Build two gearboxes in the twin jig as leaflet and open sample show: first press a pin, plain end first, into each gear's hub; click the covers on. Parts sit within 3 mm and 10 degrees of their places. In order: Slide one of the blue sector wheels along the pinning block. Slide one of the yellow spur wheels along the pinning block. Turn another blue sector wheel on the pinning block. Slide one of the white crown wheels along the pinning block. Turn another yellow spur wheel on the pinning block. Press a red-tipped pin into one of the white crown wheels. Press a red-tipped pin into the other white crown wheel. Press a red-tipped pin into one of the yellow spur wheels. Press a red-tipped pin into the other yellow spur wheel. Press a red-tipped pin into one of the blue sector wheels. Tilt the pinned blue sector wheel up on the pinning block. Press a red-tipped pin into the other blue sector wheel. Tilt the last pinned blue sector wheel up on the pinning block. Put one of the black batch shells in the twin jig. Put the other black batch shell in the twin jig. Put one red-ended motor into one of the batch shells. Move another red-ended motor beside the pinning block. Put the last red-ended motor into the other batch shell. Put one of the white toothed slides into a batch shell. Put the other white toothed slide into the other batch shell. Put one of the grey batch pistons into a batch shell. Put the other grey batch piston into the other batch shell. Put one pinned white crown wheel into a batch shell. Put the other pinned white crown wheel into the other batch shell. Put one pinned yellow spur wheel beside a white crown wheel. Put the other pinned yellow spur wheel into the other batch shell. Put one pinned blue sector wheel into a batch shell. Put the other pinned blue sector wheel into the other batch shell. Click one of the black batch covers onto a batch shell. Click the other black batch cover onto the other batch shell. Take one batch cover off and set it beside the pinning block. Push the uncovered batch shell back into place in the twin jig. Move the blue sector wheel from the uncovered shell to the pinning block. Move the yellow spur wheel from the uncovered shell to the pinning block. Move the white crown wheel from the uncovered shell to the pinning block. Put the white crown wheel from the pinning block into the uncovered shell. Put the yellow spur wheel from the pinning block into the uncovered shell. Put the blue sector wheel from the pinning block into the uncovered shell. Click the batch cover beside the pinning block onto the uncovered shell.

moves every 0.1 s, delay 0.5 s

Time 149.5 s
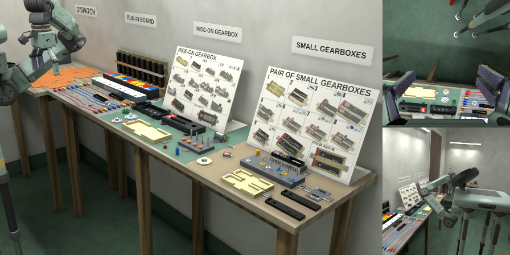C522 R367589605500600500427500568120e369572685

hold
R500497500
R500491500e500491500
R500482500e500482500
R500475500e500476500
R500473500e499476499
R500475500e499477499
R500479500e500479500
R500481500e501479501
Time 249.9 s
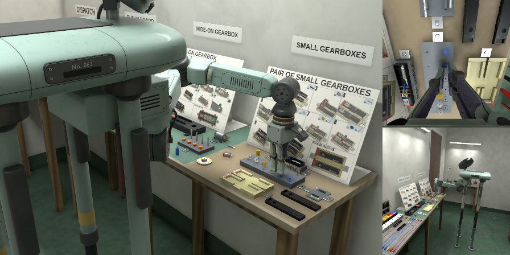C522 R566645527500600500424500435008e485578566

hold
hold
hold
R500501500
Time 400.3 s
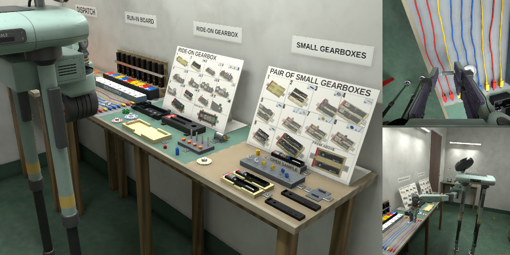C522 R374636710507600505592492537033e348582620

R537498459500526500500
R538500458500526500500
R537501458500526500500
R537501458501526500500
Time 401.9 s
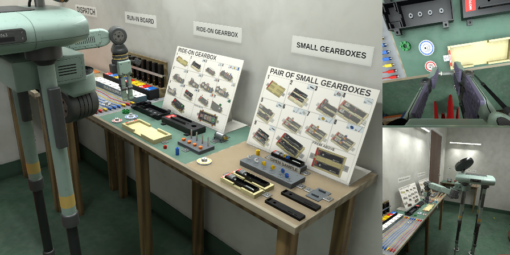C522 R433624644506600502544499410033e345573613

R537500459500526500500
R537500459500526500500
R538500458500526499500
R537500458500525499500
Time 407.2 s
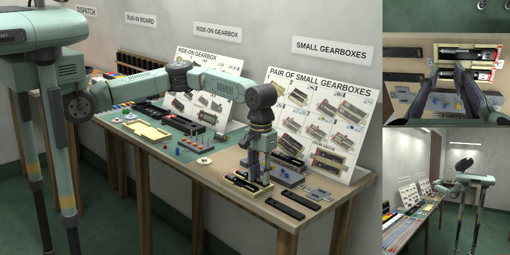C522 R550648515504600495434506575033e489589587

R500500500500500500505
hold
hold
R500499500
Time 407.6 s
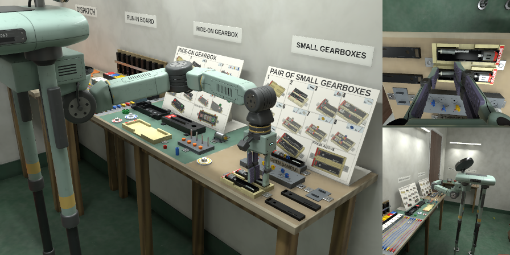C522 R550649515505600495434507575033e489589587

R500497500
R499495501
R496496505503501503500
R493498509505501505500
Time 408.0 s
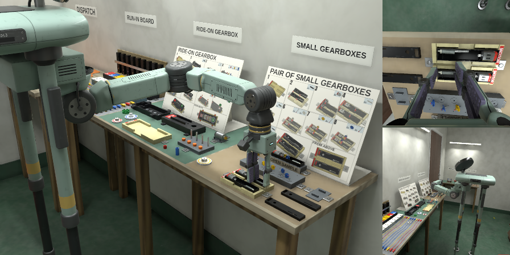C522 R550649515505600495434507575039e489589588

R494501507504501504500
R497504504
R499506501
R500507500
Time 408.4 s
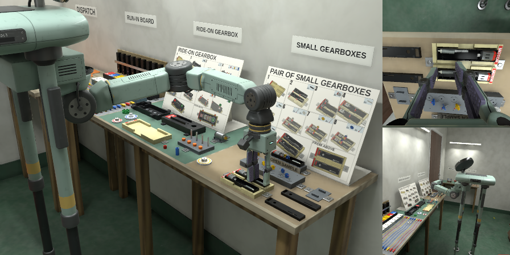C522 R550647516504600495434506575038e489588587

hold
hold
R500499500
R500494500
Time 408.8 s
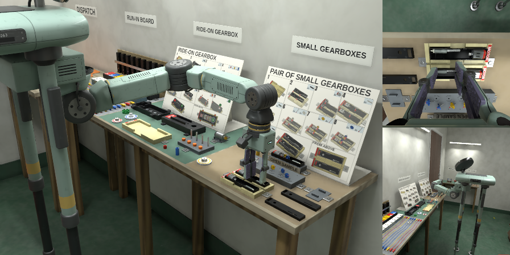C522 R548648518500600500435500576038e489588587

R501489498
R502485497
R504485495
R504488495
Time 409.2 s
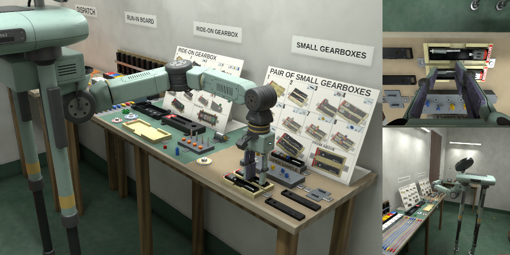C522 R548648518500600500435500576038e489588587

R502493497
R501497499
hold
hold
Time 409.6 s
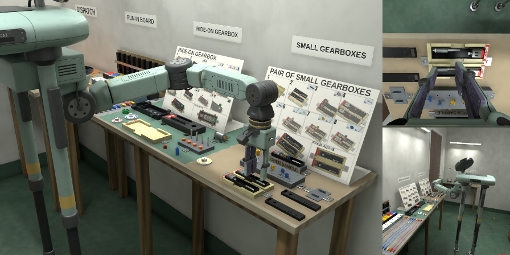C522 R548643517500600500435500576038e489586585

R500492502500495500470
R499484505500489500500
R498484509500479500500
R496490513500471500500
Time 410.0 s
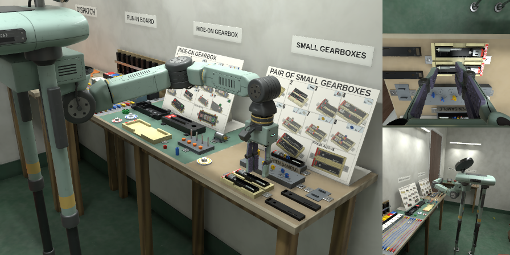C522 R549641516500600500435500576038e489585584

R496495515501467500500
R496496516501465500500
R496496515500464500500
R496496516500464500500
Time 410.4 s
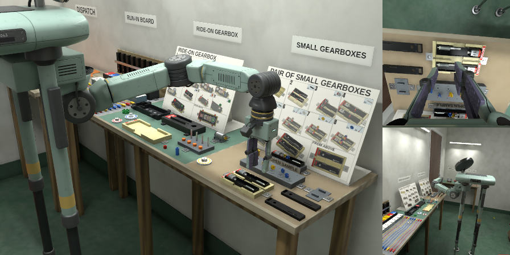C522 R549636518500600500424500565028e488582585

R496496516500465500500
R496496516500464500500
R496496516500464500500
R496496515500465500500
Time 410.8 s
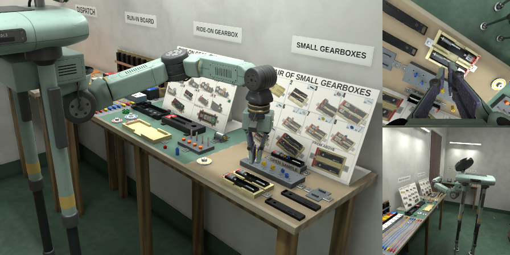C522 R547634525500600500402500520007e485579590

R496496516500465500500
R496496516500465500500
R496497517500464501500
R496496515500465501500
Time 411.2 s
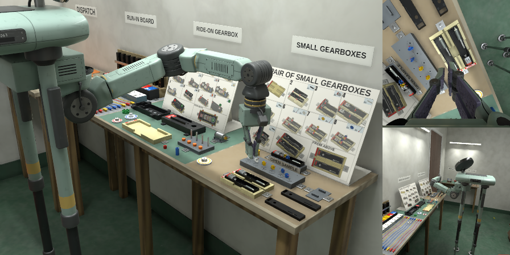C522 R545633531500600500405500469007e481575595

R496496515500465500500e492498511
R495496516500465500500e492503513
R495496517500464500500e491500512
R496497516500465500500e491495509
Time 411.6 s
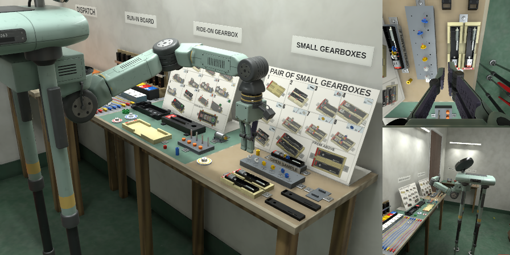C522 R544631538500600500432500427007e477572600

R496496515500466500500e492499510
R496496515500466500500e493504511
R496497515500466500500e493501509
R496497516500464500500e491495508
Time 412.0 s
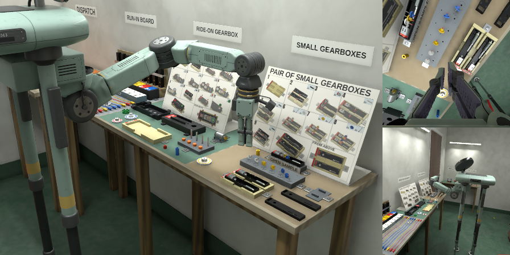C522 R542630545500600500477500403007e474571604

R496496516500465500500e490493507
R496496515500468500500e494504509
R498498509500480501500e498508506
R500500503500492501500e501505502
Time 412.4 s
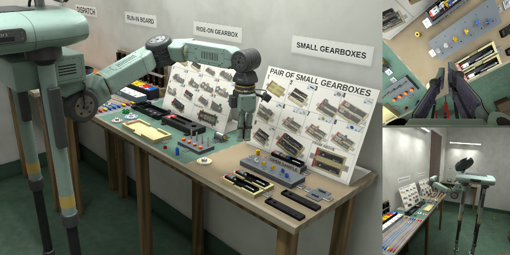C522 R540628551500600500526500403007e470571609

hold
hold
hold
R499500500
